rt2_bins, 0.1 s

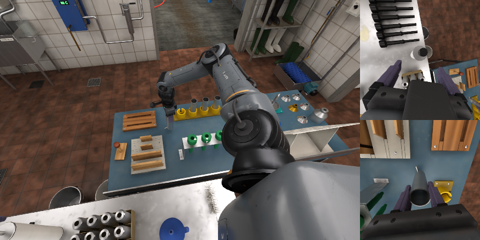R 308 -660 151, 0 0 -100, 47 -88 0, 42. L 667 -1 425, 40 -14 -90, -7 -99 12, 94. Base. Head -83 54. Camera 169 -73 937, 7 -59 -80, -99 -12 0

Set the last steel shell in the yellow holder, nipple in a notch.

0 126 123 137 128 128 95 180 128 128 128 128 128 128 0 128 128 128 128 128
